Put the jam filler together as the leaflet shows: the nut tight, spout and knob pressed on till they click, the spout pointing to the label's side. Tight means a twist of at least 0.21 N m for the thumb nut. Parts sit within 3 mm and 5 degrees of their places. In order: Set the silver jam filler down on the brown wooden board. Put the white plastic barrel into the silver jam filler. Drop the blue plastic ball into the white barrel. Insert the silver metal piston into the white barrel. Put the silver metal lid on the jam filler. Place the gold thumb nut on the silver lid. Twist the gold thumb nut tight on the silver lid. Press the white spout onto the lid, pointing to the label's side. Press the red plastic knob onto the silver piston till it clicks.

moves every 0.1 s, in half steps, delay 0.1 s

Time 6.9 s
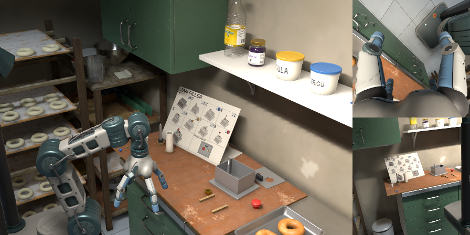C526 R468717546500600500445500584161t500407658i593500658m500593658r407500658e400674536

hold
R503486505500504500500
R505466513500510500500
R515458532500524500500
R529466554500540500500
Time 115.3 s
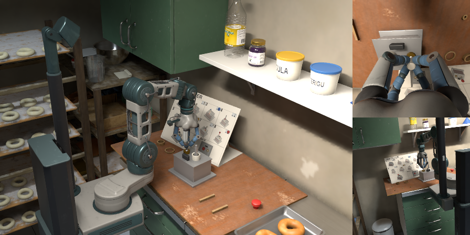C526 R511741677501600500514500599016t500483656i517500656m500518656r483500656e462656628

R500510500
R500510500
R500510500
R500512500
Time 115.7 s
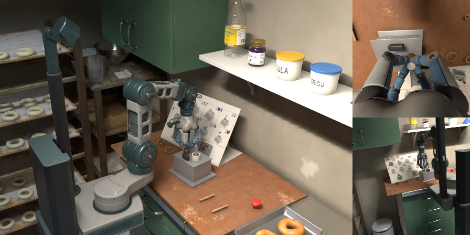C526 R511743677501600500514500599016t500483656i517500656m500517656r483500656e462656628

R500500500
hold
hold
hold
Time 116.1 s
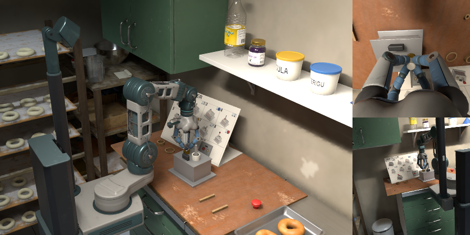C526 R511743677501600500514500599016t500483656i517500656m500517656r483500656e462656628

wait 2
Rt500516492i475500485m499475485r526500484
Rt500507497i488500494m500488494r512500494
R500502500t500499500i501500500m500501500r499500500
Rt500498500i503500500m500503500r497500500
Rt500496500i504500500m500504500r496500500
Rt500490500i510500500m500510500r490500500
Rt500489501i510500501m500510501r490500501
Rt500493501
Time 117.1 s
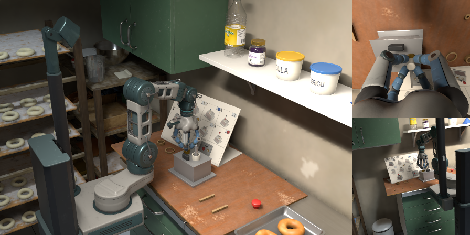C526 R511743677501600500514500599027t500477657i522500656m500523656r477500657e462656628

hold
Rt500499500
hold
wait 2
R500482500t500491500i509500500m500509500r491500500
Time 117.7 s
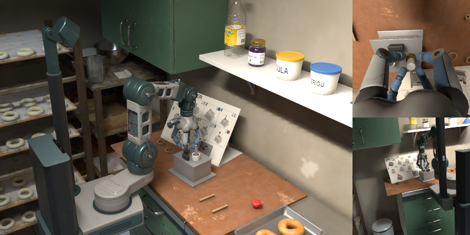C526 R511743677501600500514500599042t500469657i530500657m500530657r470500657e462656628

R502462499t500490500i511500500m500510500r490500500
R511444488500504500500
R525436473500508502500
R544434451500514502500
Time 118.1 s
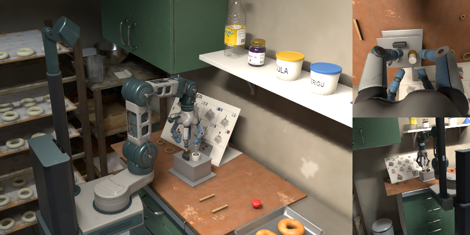C526 R512735676501600500515500599060t500460657i540500657m500539657r461500658e461656626

R561444430500520500500m500501500
R575464415500524500500
R581484408498526500500
R583508408498524501500
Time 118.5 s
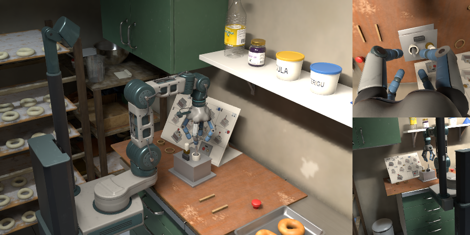C526 R525725660500600501530499595062t500460657i541500657m500540657r460500658e463656622

R582526412500524500500
R585540415500522500500
R584546419499520498500
R584550423499518498500
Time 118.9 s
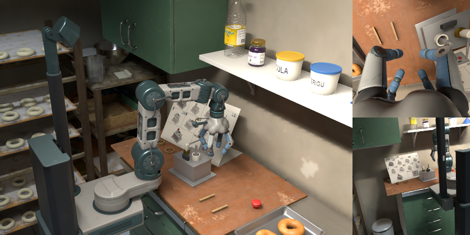C526 R542730642499600500545500589062t500460657i541500657m500540657r460500658e474656618

R584552423500518498500
R584552423500518498500
R581552424500516498500
R575550431499514498500
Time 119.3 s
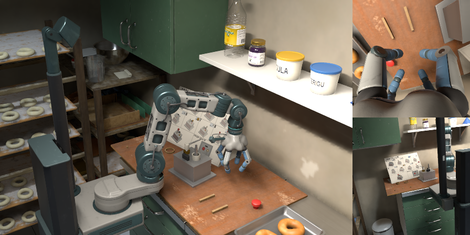C526 R560741625500600500556500583062t500460657i541500657m500540657r460500658e489658615

R571548434499512498500
R563546443500510498500
R555544449500508498500
R546542459499508498500
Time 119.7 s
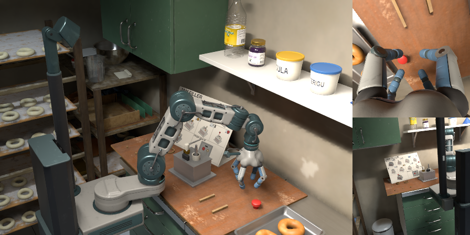C526 R574751612499600500563500578062t500460657i541500657m500540657r460500658e504663609

R536542467499506498500
R526538477
R518534484500502498500
R510520492
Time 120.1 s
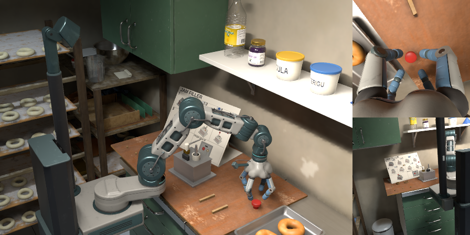C526 R581760605500600500566500576062t500460657i541500657m500540657r460500658e513668606

hold
R500500502500500500500
hold
hold
R500512502t500502500i498500500m500497500r503500500
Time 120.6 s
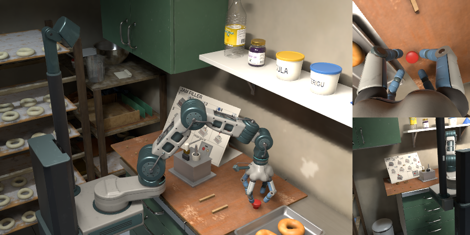C526 R582761605500600500566500575062t500460657i541500657m500540657r460500658e514669605

R499526504t500508498i489500497m500488497r512500497
R499534504t500502499i496500499m500496499r504500499
R500532502t500508498i487500497m500488496r513500496
R500528500t500498502i503500502m500504502r496500502
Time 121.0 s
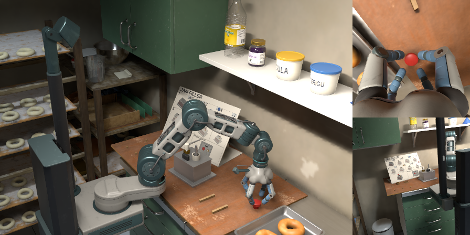C526 R581767606500600500566500575051t500464656i534500656m500534656r467500656e516671605

R500522500m500505502r495500502
Rt500496501
hold
hold
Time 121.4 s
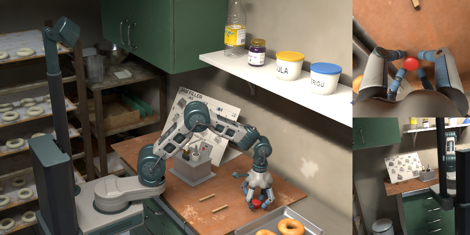C526 R582771606500600500566500575054t500463658i536500657m500536657r464500657e517672605

R500500500
hold
Rt500511500i489500500m500489500r511500500
Rt500505499i491500498m500491498r509500498
Rt500503500i496500500m500496500r504500500
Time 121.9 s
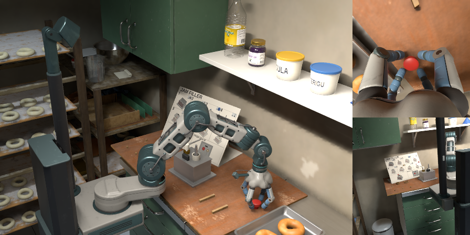C526 R582770606500600500566500575046t500468657i532500658m500533658r468500658e517672606

Rt500504500i496500500m500496500r504500500
Rt500503501
Rt500504500
Rt500503498i493500497m500493497r508500497
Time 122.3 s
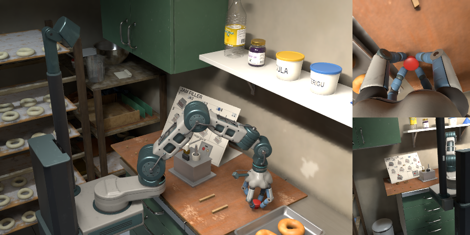C526 R582770606500600500566500575038t500471658i528500658m500528657r472500658e517672605

Rt500509496i484500493m500485493r516500493
Rt500512494i480500490m500480490r520500490
Ri480500490m500481491r520500490
Rt500512495i479500490m500480491r522500490
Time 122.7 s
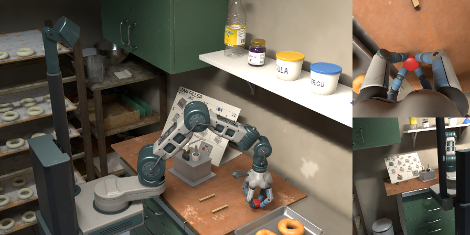C526 R582770606500600500566500575034t500473656i527500657m500526656r474500657e517672605

Rt500513494i477500488m500478489r524500488
Rt500514494i476500488m500477488
R500498500
R498484500r525500487
R497464503500498500500
R487444511
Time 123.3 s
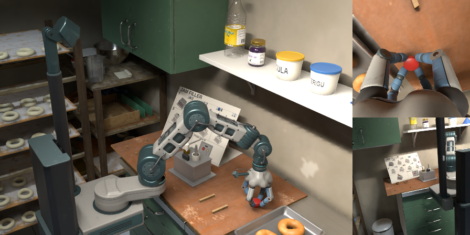C526 R581768606500600500566500575034t500473656i526500657m500526656r474500657e517671605

R476432525500494500500
R455428543500490500500
R439428558500488502500
R429430568500484502500
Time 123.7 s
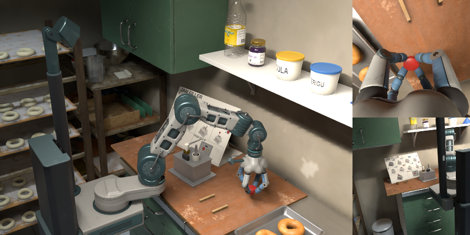C526 R575754612501600500562499579034t500473656i526500657m500526656r474500657e508665608

R426434571500482502500
R424436573500482502500
R421438574500480502500
R421438574500478502500e426484526
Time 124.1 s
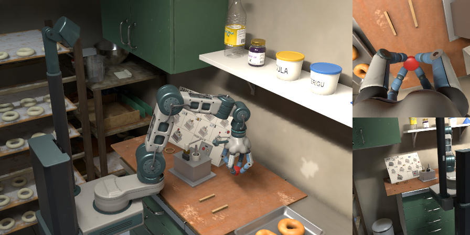C526 R559740627501600500552500586034t500473656i526500657m500526656r474500657e492659614

R423436575500478502500
R423438575500478502500
R424444573500476502500
R426454571501476502500
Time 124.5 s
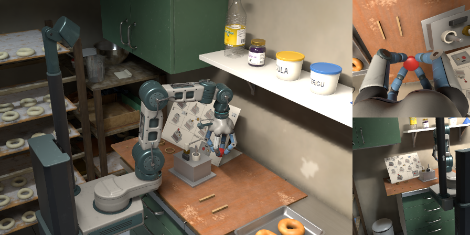C526 R543727643501600500537500593034t500473656i526500657m500526656r474500657e477656618

R428462570501476502500
R434474563500478502500
R441488558500480502500
R449504550500482502500
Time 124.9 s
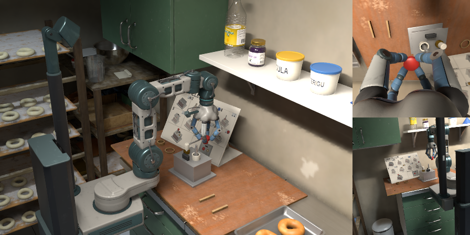C526 R529720657501600500521500598034t500473656i526500657m500526656r474500657e467655620

R460518542500486502500
R473528527500490500500
R484532515
R493522504502498500500
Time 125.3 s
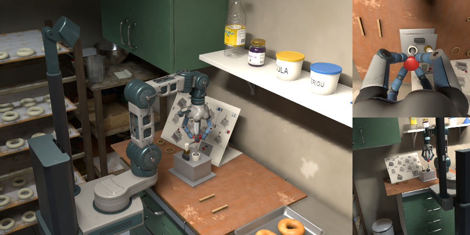C526 R522724664500600499512501599034t500473656i526500657m500526656r474500657e464655621

hold
hold
hold
R500502500
R500506500
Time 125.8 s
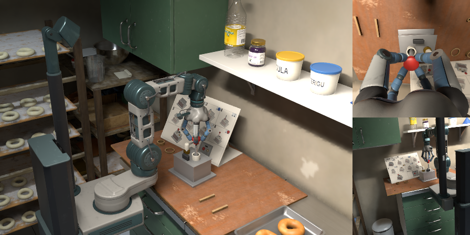C526 R521726664500600500512500599034t500473656i526500657m500526656r474500657e463655621

R500510500
R500512500
R500512500
R500510500
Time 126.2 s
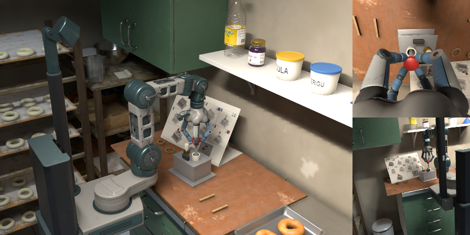C526 R521728665500600500512500599034t500473656i526500657m500526656r474500657e464655621

R500510500
R500512500i475500487
R500512500
R500512500
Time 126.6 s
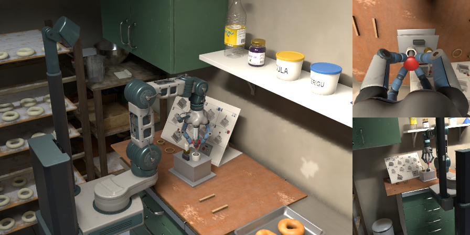C526 R521731665500600500512500599034t500473656i526500657m500526656r474500657e464655622

R500510500
R500512500
R500512500
R500500500
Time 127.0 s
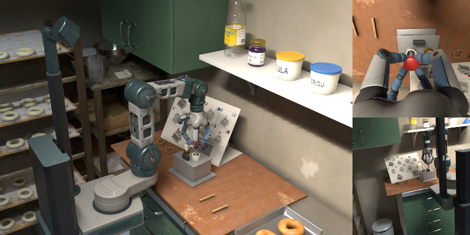C526 R521732665501600500512500599034t500473656i526500656m500526656r474500657e464655622

Rm500476488r526500486
hold
hold
hold
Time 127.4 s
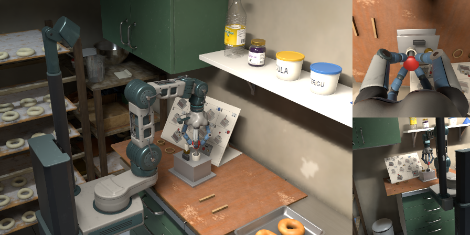C526 R521732665500600500512500599036t500472656i527500657m500527656r473500657e464655622

hold
Rt500508497i484500493m500485494r516500493
Rt500501499i497500499m500497499r503500499
R500502500t500498500i502500500m500502500r498500500
Rt500496500i504500500m500504500r496500500
Rt500492500i509500500m500508500r491500500
Rt500489501i511500500m500511500r488500500
Rt500493501r491500500
Rm500505501
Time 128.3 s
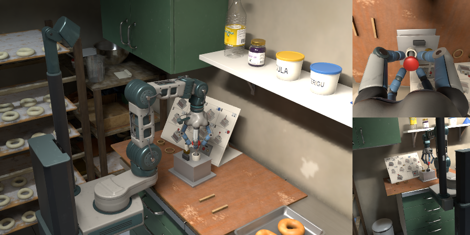C526 R521732665500600500512500599051t500464656i535500657m500534657r465500657e464655622

Ri501500501
hold
Rt500499500
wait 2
R500484500
R500466498
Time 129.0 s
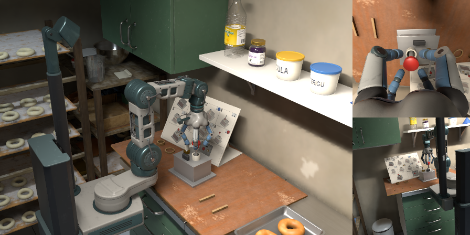C526 R521732665500600500512500599060t500460657i539500658m500539657r460500657e464655622

R503446488500502500500
R506436475500506500500
R514432448500514500500
R522436421500520502500
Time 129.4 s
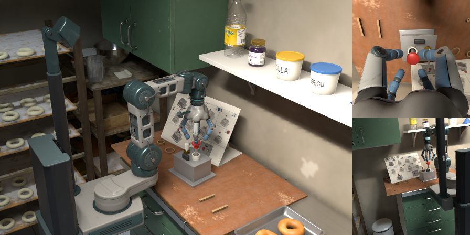C526 R521722662500600500514500599060t500460657i539500658m500539657r460500657e463656620

R526444403500524502500
R528454396500528502500
R529460394500530500500
R528464396500530500500
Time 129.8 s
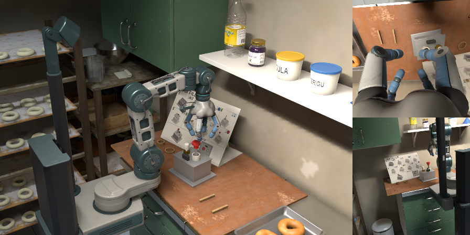C526 R526710644500600500530500595060t500460657i539500658m500539657r460500657e461656614

R528474398498528501500
R526486405498528501500
R524502415498526500500
R521516427500522500500
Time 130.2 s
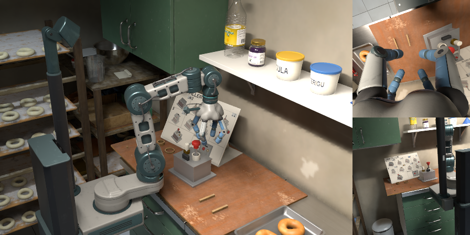C526 R532704622500600500549500587060t500460657i539500658m500539657r460500657e463656609

R516532448500514500500
R509544469500508500500
R503546486498504500500
R501538496
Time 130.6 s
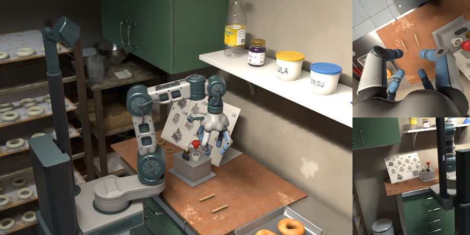C526 R535710611499600500559500581060t500460657i539500658m500539657r460500657e464656607

R500522500
R500508502
hold
hold
